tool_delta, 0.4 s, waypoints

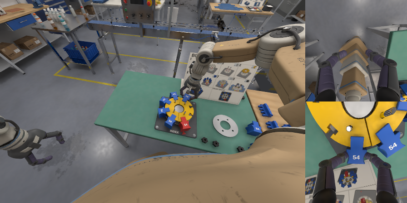R 230 539 419, -1 100 -1, -81 0 58, 32, tips 0 -24 145, 0 25 146. L -411 468 84, 0 100 0, 29 0 96, 47, tips 0 32 146, 0 -32 146. Base. Head -17 54. Camera 621, 0 82 58, 100 0 0

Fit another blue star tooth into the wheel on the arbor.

R500500500500500500514t500491500i500508500 L500500500500500500501t500500500 B500500500 E501500
